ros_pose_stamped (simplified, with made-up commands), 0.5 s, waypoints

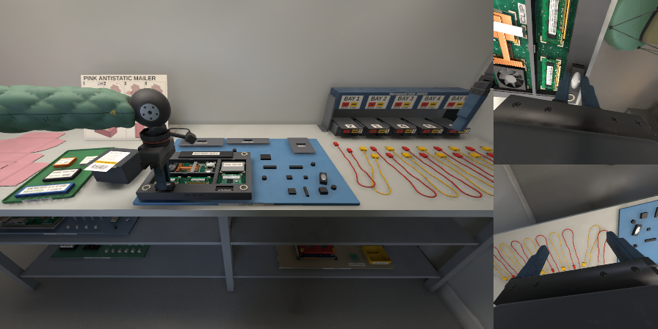R 524 -511 1104, 0 0 -100, 0 100 0, 110. L 567 235 913, -10 5 -99, -100 0 10, 20. Head 0 33. Camera 147 -1 1256, 83 0 -56, 0 -100 0
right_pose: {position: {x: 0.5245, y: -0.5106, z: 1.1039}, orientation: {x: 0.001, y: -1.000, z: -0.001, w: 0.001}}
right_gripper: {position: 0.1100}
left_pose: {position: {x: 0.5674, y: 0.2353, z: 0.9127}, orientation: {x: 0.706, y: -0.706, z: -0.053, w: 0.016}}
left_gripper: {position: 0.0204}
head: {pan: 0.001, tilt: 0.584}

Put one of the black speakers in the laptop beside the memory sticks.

right_pose: {position: {x: 0.5242, y: -0.5103, z: 1.1041}, orientation: {x: 0.001, y: -1.000, z: -0.001, w: 0.001}}
left_pose: {position: {x: 0.5662, y: 0.2349, z: 0.9083}, orientation: {x: 0.707, y: -0.707, z: -0.004, w: 0.000}}
left_gripper: {position: 0.0000}
